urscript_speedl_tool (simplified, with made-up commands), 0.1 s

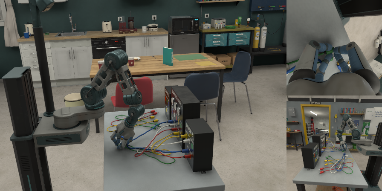R -170 832 1460, -44 87 23, -21 -35 91, 13, tips 0 -21 156, 9 0 151, 0 11 151, -21 0 156. Base. Camera 862, -1 35 94, 100 3 0

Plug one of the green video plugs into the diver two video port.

speedl(in_tool([0.107, -0.055, -0.069, 0.45, 0.35, -0.93]), a=5)
rq_move(255)
set_thumb([0.000, -0.035, 0.014])
set_index([0.044, 0.000, 0.029])
set_middle([0.000, 0.045, 0.025])
set_ring([-0.047, 0.000, 0.026])
set_base([0.000, 0.000, 0.00])
